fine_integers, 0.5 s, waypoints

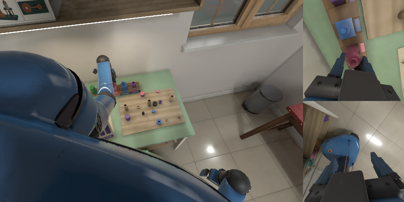R 230 -235 131, 0 0 -100, -8 -100 0, 94. L 472 599 109, 0 -1 -100, -96 -28 0, 46. Base. Head 30 59. Camera 89 34 891, 44 26 -86, 50 -87 0
22989,-23532,13135,31353,-1330,-26,9400,47161,59871,10869,25110,-18745,79,4634,0,0,0,5251,10362

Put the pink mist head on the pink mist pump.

22970,-23530,13143,31354,-1330,-25,9400,48866,56829,15842,25887,-17716,309,4634,3,2,1,5244,10363
